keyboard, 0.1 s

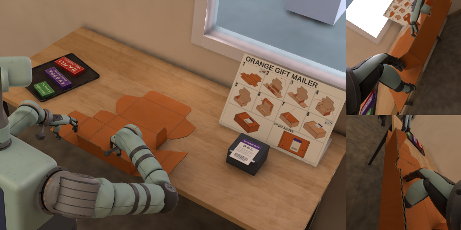R -128 1311 1289, -1 100 3, -39 -3 92, 81, tips 13 -11 102, 18 88 105, 4 90 105. L -318 1275 1353, 12 97 19, -84 20 -51, 50, tips 12 -8 105, 18 -70 106, 3 -70 105. Base. Camera 1323, 4 65 76, 100 -6 0

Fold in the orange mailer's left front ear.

R> x8 L> d9 s4 i1 q3 l1 middle 0 1 0
